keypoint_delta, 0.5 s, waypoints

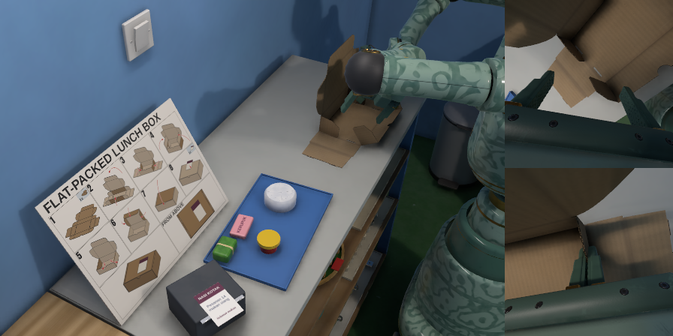R 338 947 1469, -38 90 22, 51 0 86, 1. L 300 863 1263, -37 90 22, 93 37 5, 100. Base. Camera 971, 0 64 77, 100 0 0

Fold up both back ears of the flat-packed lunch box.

R501507499505501503500501495 L521510491509509437514503548 B500500500
